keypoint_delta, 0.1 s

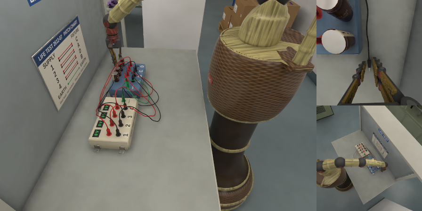R -268 692 1177, 1 100 9, -100 1 4, 22. Base. Camera 730, 0 68 73, 100 0 0

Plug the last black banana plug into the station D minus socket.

R501514498499501501499501501 B500500500
